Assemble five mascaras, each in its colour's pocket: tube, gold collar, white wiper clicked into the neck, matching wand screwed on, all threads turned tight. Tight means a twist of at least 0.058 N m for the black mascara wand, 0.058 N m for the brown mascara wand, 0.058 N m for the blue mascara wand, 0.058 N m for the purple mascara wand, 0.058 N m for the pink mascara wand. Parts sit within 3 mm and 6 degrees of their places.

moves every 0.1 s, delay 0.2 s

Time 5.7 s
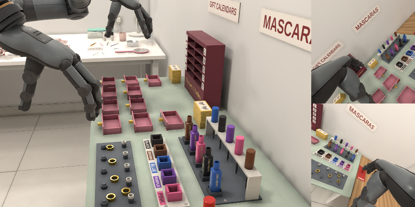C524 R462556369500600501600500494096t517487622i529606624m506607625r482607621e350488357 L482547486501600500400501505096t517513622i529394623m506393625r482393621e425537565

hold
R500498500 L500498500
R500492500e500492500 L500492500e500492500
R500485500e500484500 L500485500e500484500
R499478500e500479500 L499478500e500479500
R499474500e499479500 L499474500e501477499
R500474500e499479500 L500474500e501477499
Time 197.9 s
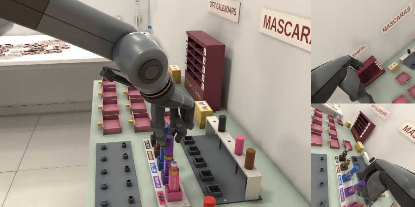C524 R509589399499600499554501584021t517528623i525566624m506565624r487541566e425497349 L496518510501600500401501488096t517513622i529394623m506393625r482393621e426507579

R500500500500451500500
R501499500500449501500
R500500500500448501500e536520529
R500500500500447501500
R500500500499447500500
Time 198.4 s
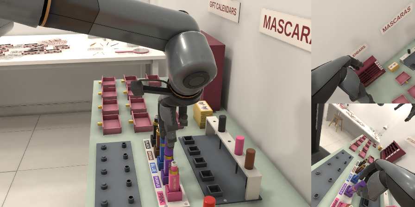C524 R509588400499600500469499595021t517528623i525566624m506565624r487541566e440508359 L496518510501600500401501488096t517513622i529394623m506393625r482393621e426507579

R500501499499448500500e528509534
R501500499499448500500
R501500499499447500500
R501500500498447500500e514501522
R501500499498448500500
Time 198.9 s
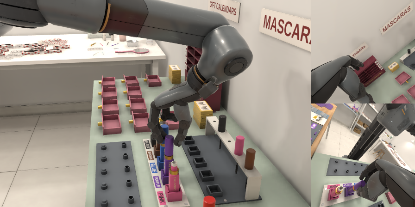C524 R509588400499600502404499527021t517528623i525566624m506565624r487541566e454513375 L496518510501600500401501488096t517513622i529394623m506393625r482393621e426507579

R501499500499452499500
R500500500499460499500
R500500499499474500500
hold
hold
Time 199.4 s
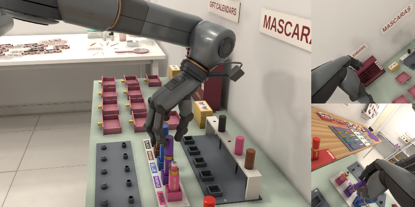C524 R509588400498600500412499452021t517528623i525566624m506565624r487541566e455512378 L496518510501600500401501488096t517513622i529394623m506393625r482393621e426507579

R501500500500500499500m500499500
Rt500504500i500496500m500495500
hold
Rt500504500i500496500m500495500
Rt500504500i500496500m500495500
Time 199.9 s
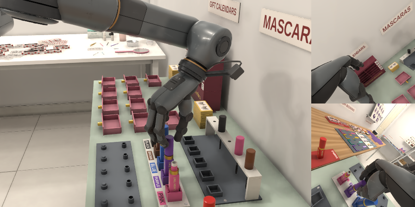C524 R510588400499600500413499451015t517531623i525563624m506562625r487541566e455512377 L496518510501600500401501488096t517513622i529394623m506393625r482393621e426507579

Rt500499500i500496500m500500499
Rt500501500i500499500m500499500
Rt501506498i500499499m500497498
Rt501512497i500497499m500495498r500500497
Rt501511497
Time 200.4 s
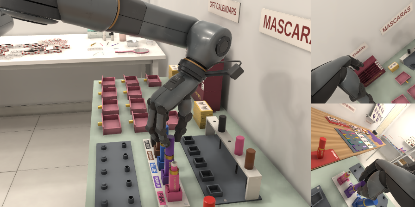C524 R510588399499600500413499451013t517531624i525561625m506560625r487541566e455512377 L496518510501600500401501488096t517513622i529394623m506393625r482393621e426507579

Rt501509498i500496499r500500497
R499500500500508500500r500500497e502497502
R500501500500520500500t500508498r500500497
R500501500499534500500r500500497
R499501500499545500500
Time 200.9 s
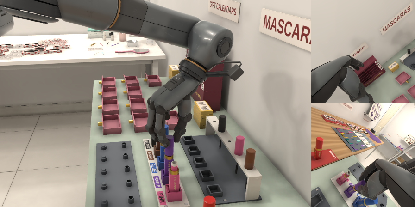C524 R509588400499600500407499463011t517533623i525561625m506560624r487541561e456511378 L496518510501600500401501488096t517513622i529394623m506393625r482393621e426507579

R499501499500551500500t501509497i500496498m500495498r500501497
R499501498500553500500t501511497i500495498m500494498e491499484
R499501499500553500500t501512496i500494498r500501498
R499501500500553500500r500501498
R499500500501553500500e473490466
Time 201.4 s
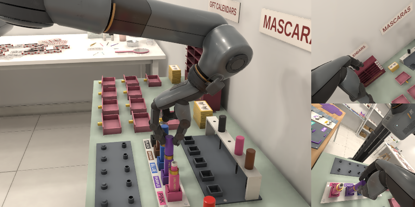C524 R509588400499600499415500553011t517533623i525560624m506560624r487542558e452512372 L496518510501600500401501488096t517513622i529394623m506393625r482393621e426507579

R499500499500552499500r500501499
R499501500500552499500
R498501501500553499500
R498500500500553500500e465477475
R499501500500552499500
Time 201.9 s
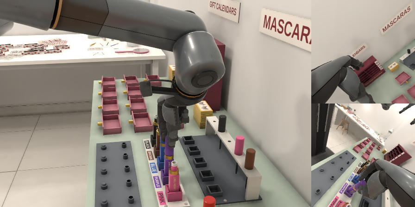C524 R509589400498600499498501600010t516533623i525560624m506560625r486543556e435506355 L496518510501600500401501488096t517513622i529394623m506393625r482393621e426507579

R500501501500543499500e479473490
R499501502501532499500e489475497
R499501501501525499500
R499501500500522500500
R499501500500522500500
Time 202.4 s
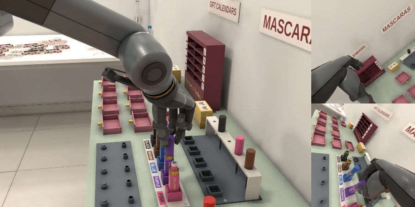C524 R509589399498600499565502576010t516533623i525560624m506560624r486543556e425494350 L496518510501600500401501488096t517513622i529394623m506393625r482393621e426507579

R499501501501522500500
R499501502501522500500
R499501502500523500500
R500500500499523500500
R500501500499527500500
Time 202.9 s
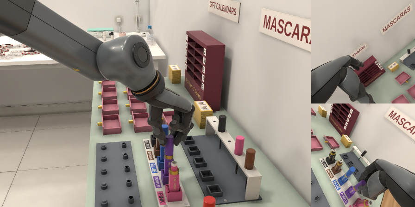C524 R509589400498600500590502543010t516533623i525560624m506560624r486543556e421495348 L496518510501600500401501488096t517513622i529394623m506393625r482393621e426507579

R501501500499539500500e507509502
R501501500500549500500
R502501501500553500500
R501501501499553501500
R501501500499554501500e534517520
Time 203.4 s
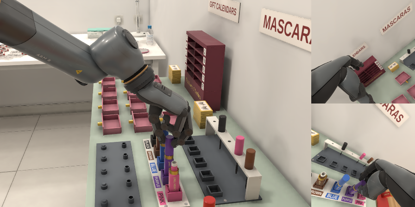C524 R509589400499600501595502470010t516533623i525560624m506560624r486543556e426500349 L496518510501600500401501488096t517513622i529394623m506393625r482393621e426507579

R501501500499554501500
R500501500498554501500
R499501500498550501500e529517527
R499501500499544501500
R499500501499532501500
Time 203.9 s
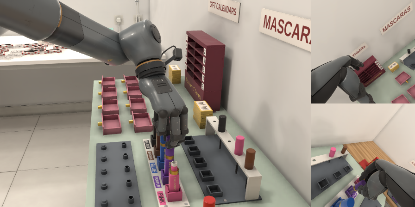C524 R510589400500600501528501404010t516533623i525560624m506560624r486543556e443510361 L496518510501600500401501488096t517513622i529394623m506393625r482393621e426506579

R499501501500517502500
R499501500500505501500t502512497
hold
hold
hold
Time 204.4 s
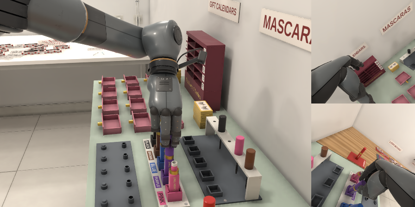C524 R509589400499600500498500400010t517533623i525560624m506560624r486543556e447513366 L496518510501600500401501488096t517513622i529394623m506393625r482393621e426506579

R501500500500503500500t501507498i500496499m500496499
R501499500500505500500t500501500i500499500m500499500
Rt500499500i500501500m500501500
R500500500500498500500t500499500i500501500m500502500
R500500500500489500500t500498500i500502500m500502500
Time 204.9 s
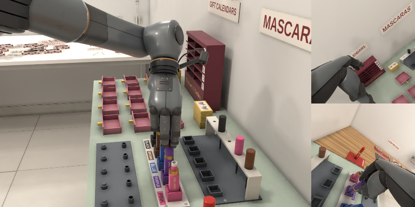C524 R510589400499600500494500400013t516532624i525561624m506560625r486543556e447513366 L496518510501600500401501488096t517513622i529394623m506393625r482393621e426506579

R500500500500479500500t500498500i500503500m500503500
R499500500500465500500t500497500i500503500e486486483
R499500500501454500500i500502500m500503500r500499503
R499499500501449500500r500498506
R498499500501447500500r500498507
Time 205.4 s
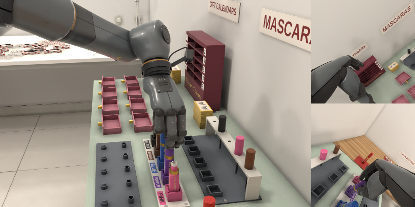C524 R510589400499600500543500410020t516528624i525565624m506564625r486543557e441508359 L496518510501600500401501488096t517513622i529394623m506393625r482393621e426507579

R498500500501447500500r500499506
R498500500501447499500i500501500r500499505e468481482
R499500500501446499500
R499499500501449500500
R500499499501457500500
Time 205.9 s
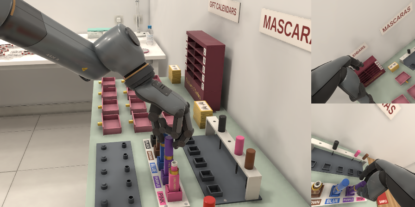C524 R509589400498600499599501486021t516528624i525566624m506565625r487540566e424499349 L496518510501600500401501488096t517513622i529394623m506393625r482393621e427507578

R500499499502466500500e497488500
R500500499501471500500
R501499499501473499500
R500500499501476500500
R500500499500478500500
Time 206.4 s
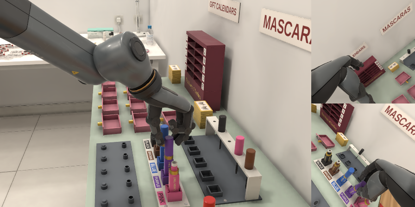C524 R509589400498600500587502550021t516528624i525566625m506565625r487540566e422493348 L496518510501600500401501488096t517513622i529394623m506393625r482393621e426507579

R500500499499479500500
R499500500499479500500
R499500500499477500500
R499500500500470500500
R500500500500464501500
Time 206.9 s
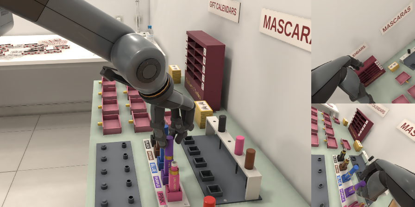C524 R509589399499600499560502580021t516528624i525566625m506565625r487540566e427492351 L496518510501600500401501488096t517513622i529394623m506393625r482393621e426507579

R500500501500459501500
R500500500500453501500
R500500500500449500500e532520523
R500501500500447500500
R501500499500446501500
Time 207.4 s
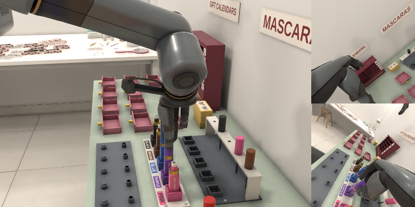C524 R509589400499600500484500599021t516528624i525566625m506565625r487540566e439502358 L496518510501600500401501488096t517513622i529394623m506393625r482393621e426507579

R500500499499447501500e532513536
R501500500499447500500
R501500499499446500500
R500500499498447500500e517503526
R501500499498447500500
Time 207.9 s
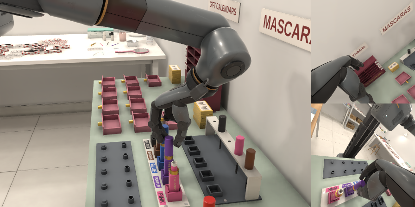C524 R509589400499600501408499540021t516528624i525566625m506565625r487540566e454510375 L496518510501600500401501488096t517513622i529394623m506393625r482393621e426507579

R501500500499450499500
R501500500499457499500e502496503
R501499499499469500500
R500499499499485500500
hold
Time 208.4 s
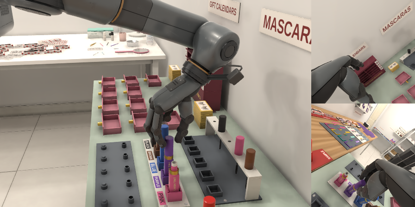C524 R510588400499600500408499461021t516528624i525566625m506565625r487540566e457508379 L496518510501600500401501488096t517513622i529394623m506393625r482393621e426507579

hold
R500500500500500500500
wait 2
R500500500t500505500i500496500m500494500
hold
Rt500505500i500495500m500494500
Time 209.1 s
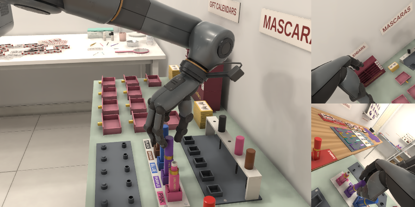C524 R509588400499600500410499457020t516529624i525565625m506564625r487540566e457508379 L496518510501600500401501488096t517513622i529394623m506393625r482393621e426507579

Ri500495500
Rt501500500i500495500m500499499
Rt501507498i500498499m500496498
Rt502516495i500495498m500493497r500500497
Rt502517495m500492497
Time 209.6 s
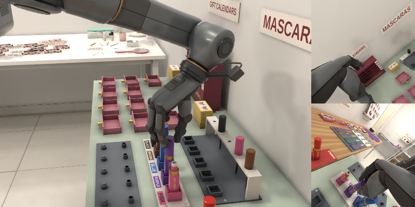C524 R509588400499600500410499457013t517531624i525560625m506560625r487540566e457508379 L496518510501600500401501488096t517513622i529394623m506393625r482393621e426507579

R500500500500505500500i499493498r500500497
R500501500500516500500r500500497
R499501500499529500500r500500497e501502502
R499501499499541500500t501514496r500500497
R500501499500547499500t501516494i499492497m500491496r500500497
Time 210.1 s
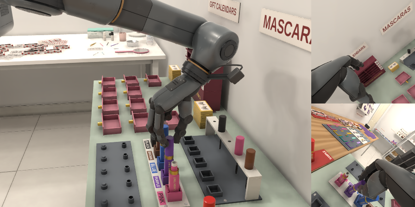C524 R509588400499600499402499480010t517533623i525561625m506559625r487540562e457509380 L496518510501600500401501488096t517513622i529394623m506393625r482393621e426507579

R499501499500549499500t502518494i499491497
R499501499500550500500t502520492i499490496m500490495r500501498e487496479
R499501500501550500500t502520493
R499501500501550500500r500501499
R499501500500550500500r500501499e474487467
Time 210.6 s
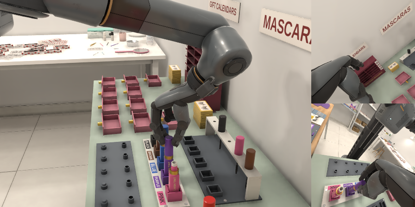C524 R509589400499600499424500565009t516534623i525560624m506559624r487541558e451508370 L496518510501600500401501488096t517513622i529394623m506393625r482393621e426507579

R499501500500550499500
R499501500500550499500
R498501500500550500500m500490496r500501499
R498501500500550500500e468478479
R499501501500544499500
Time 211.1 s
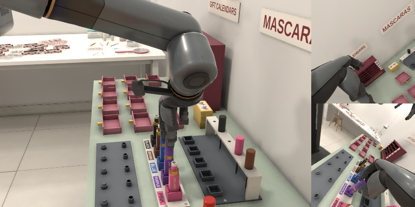C524 R509589399498600499508502600009t516534623i525560624m506559624r487542557e435500355 L496518510501600500401501488096t517513622i529394623m506393625r482393621e426507579

R499501501501534499500
R499501501501526499500e490484497
R500501501500523499500
R500501501500522500500
R499501501500521500500
